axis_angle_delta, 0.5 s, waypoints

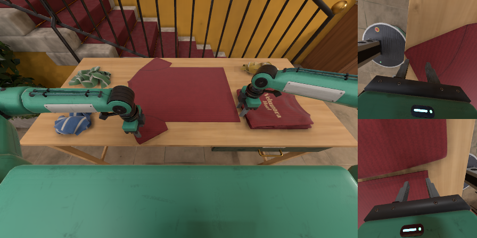R 499 -323 880, -1 0 -100, -100 0 1, 45. L 380 184 885, -1 1 -100, 100 -1 -1, 45. Base. Head 0 57. Camera 124 -1 1385, 54 0 -84, 0 -100 0

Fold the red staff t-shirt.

right position: 0.0 0.5 -4.7
left position: -0.6 0.6 -4.7
base: 0.0 0.0 0.0
head: 0.0 -0.1
